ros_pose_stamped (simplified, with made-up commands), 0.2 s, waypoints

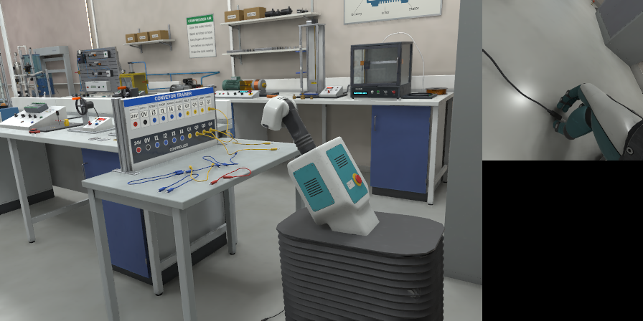R 242 -311 33, 2 9 -100, -27 -96 -9, 25, tips 15 27 125, 24 67 126, 6 67 125, -10 41 66, -22 39 59. Base. Camera -461 1272 1256, 57 -78 -25, -81 -58 -6
pose: {position: {x: 0.2419, y: -0.3109, z: 0.0325}, orientation: {x: -0.990, y: 0.135, z: -0.005, w: 0.044}}
gripper: {position: 0.0249}
thumb: {thumb_x: 0.0153, thumb_y: 0.0268, thumb_z: 0.1247}
index: {index_x: 0.0235, index_y: 0.0666, index_z: 0.1257}
middle: {middle_x: 0.0064, middle_y: 0.0669, middle_z: 0.1254}
ring: {ring_x: -0.0098, ring_y: 0.0406, ring_z: 0.0661}
little: {little_x: -0.0215, little_y: 0.0393, little_z: 0.0594}
base: {forward: 0.0000, left: 0.0000, turn_left: 0.000}

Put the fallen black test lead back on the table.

pose: {position: {x: 0.2415, y: -0.3108, z: 0.0287}, orientation: {x: -0.989, y: 0.139, z: -0.004, w: 0.045}}
gripper: {position: 0.0253}
thumb: {thumb_x: 0.0154, thumb_y: 0.0265, thumb_z: 0.1247}
index: {index_x: 0.0236, index_y: 0.0664, index_z: 0.1256}
middle: {middle_x: 0.0063, middle_y: 0.0666, middle_z: 0.1255}
ring: {ring_x: -0.0099, ring_y: 0.0409, ring_z: 0.0661}
little: {little_x: -0.0214, little_y: 0.0393, little_z: 0.0595}
